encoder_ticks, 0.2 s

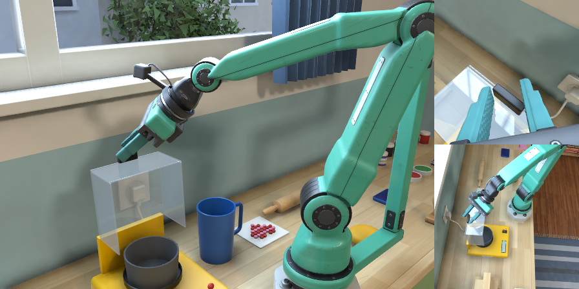R joints -40 -24 134 23 168, 291 243 1106, 56 47 -68, 73 -66 15, 32. Camera -386 594 1389, 71 -61 -35, -65 -76 0
1595,1773,3569,2312,3963,32

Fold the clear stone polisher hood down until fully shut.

1550,1718,3616,2333,3885,31
